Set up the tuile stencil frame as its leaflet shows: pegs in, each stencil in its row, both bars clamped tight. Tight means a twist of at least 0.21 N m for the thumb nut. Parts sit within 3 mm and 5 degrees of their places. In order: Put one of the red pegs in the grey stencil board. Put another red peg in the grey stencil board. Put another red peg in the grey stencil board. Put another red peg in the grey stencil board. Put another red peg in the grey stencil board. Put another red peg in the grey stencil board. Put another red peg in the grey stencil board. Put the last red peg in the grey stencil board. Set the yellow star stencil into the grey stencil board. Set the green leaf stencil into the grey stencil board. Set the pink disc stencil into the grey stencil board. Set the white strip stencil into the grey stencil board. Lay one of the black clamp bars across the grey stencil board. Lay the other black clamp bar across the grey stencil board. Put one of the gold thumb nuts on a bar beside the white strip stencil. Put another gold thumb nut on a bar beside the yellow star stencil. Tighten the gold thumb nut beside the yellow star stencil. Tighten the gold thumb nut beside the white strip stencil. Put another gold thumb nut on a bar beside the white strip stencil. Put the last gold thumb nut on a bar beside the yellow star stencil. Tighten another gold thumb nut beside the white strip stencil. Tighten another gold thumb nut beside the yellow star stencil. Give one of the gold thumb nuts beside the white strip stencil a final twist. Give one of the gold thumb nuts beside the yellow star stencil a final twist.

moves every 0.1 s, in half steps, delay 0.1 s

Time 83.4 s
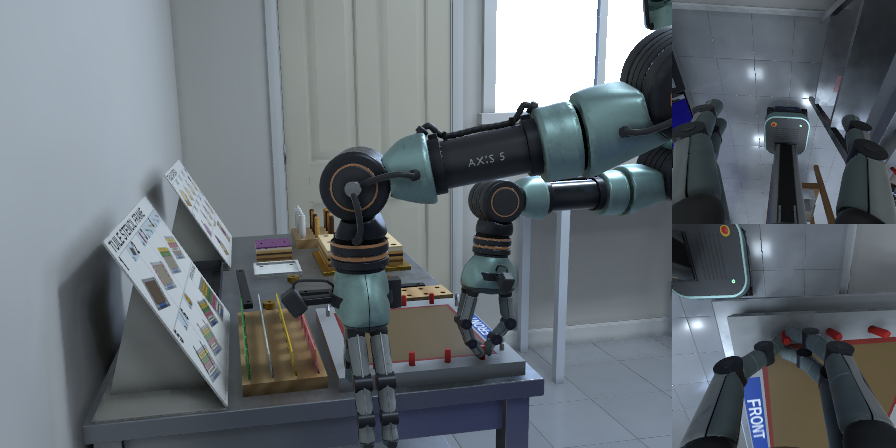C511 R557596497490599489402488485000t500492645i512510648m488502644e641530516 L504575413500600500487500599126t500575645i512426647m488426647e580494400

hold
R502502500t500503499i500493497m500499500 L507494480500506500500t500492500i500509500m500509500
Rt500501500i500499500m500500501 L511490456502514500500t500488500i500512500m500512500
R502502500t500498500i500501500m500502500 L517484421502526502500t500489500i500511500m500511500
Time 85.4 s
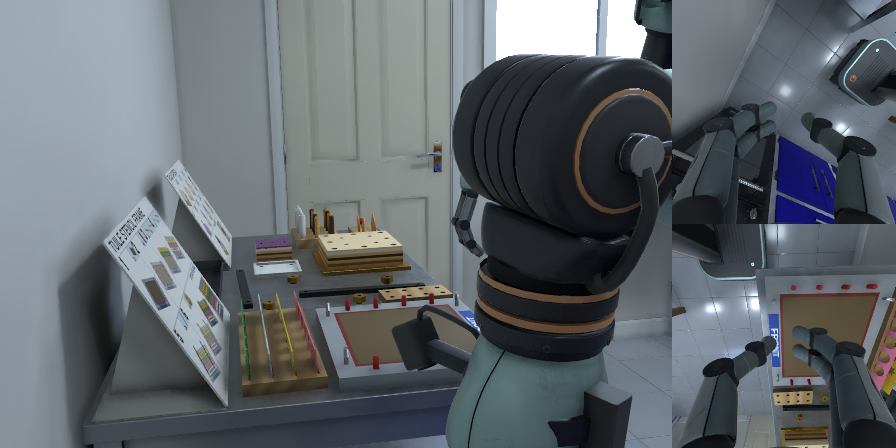C511 R560557509499600499401499484017t500483646i512517647m488516646e631524537 L519558323494600507578500562025t500526646i512484647m488484647e596502348

Lt500493498i500507498m500507498
Lt500498500i500501500m500501500
Lt500495498i500503499m500503499
Lt500485495i500508497m500508497
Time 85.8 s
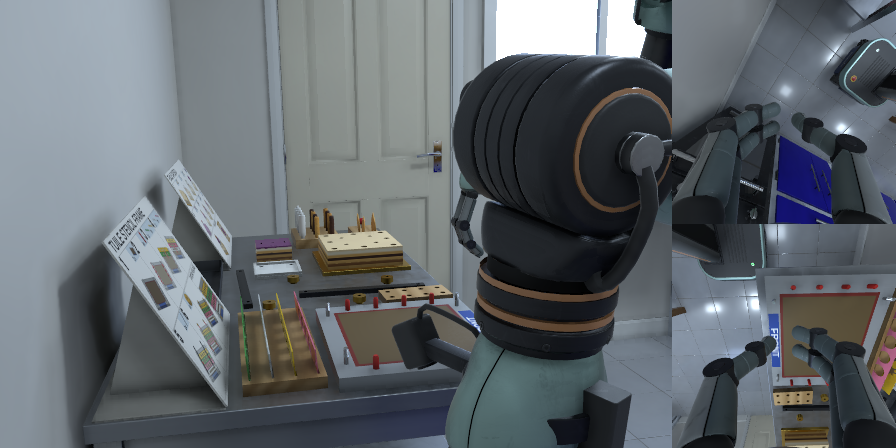C511 R560557509499600499401499484017t500483646i512517647m488516646e631524537 L519558323494600507578500562013t500517645i512488646m488488646e596503348

L504496502t500499500i500500501m500500501
Lt500495498i500504499m500505499
Lt500507503i500494502m500494502
hold
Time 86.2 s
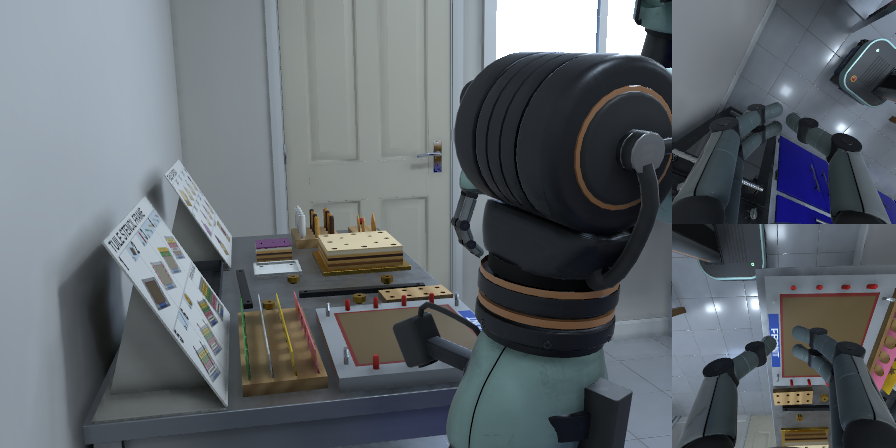C511 R560557509499600499401499484017t500483646i512517647m488516646e631524537 L519558323494600507578500562002t500510643i512491645m488491645e597503348

hold
B500496497
B499486489
B498471478
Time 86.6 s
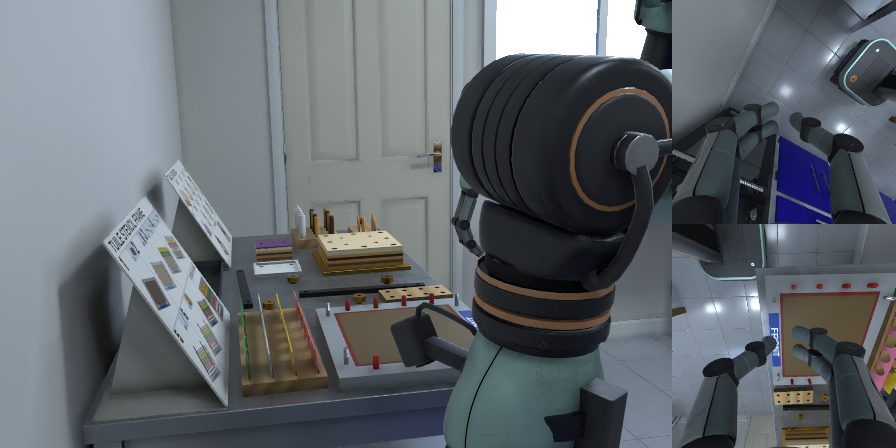C511 R561557510499600500401499484017t500483646i512517647m488516646e632524537 L518558324494600507578500562012t500515645i512486646m488486646e596503349

B497457467
B497446458
B496441453
R504500506 B496438451
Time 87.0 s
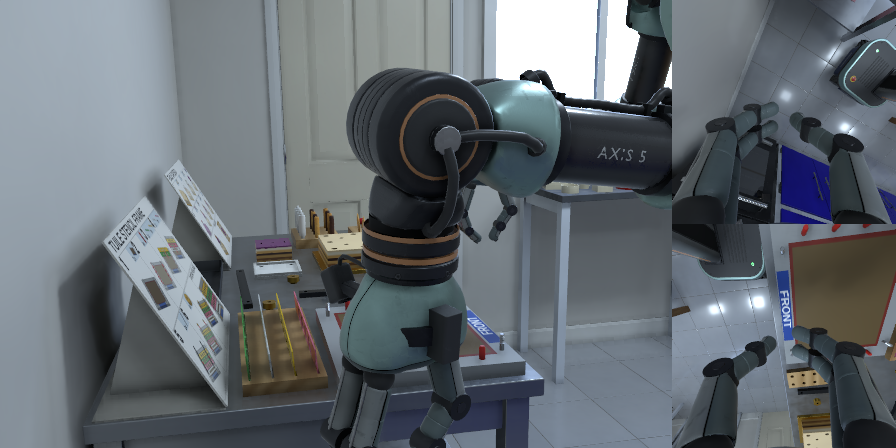C511 R566557538499600500400499494017t500483646i512517647m488516646e639524556 L505558358495600508584500554012t500515645i512486646m488486646e587503371

B495442454
B496450461
R504494490502500500500 B497461469
B499477481
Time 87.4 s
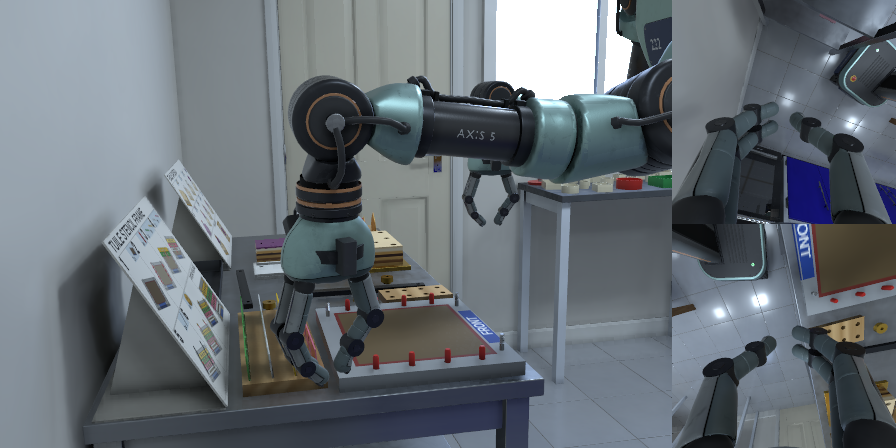C511 R578558573499600499400499507017t500483646i512517647m488516646e653524581 L495557402496600507590500543012t500515645i512486646m488486646e577503404

B500489490
B502490491
B505478481
B508462469
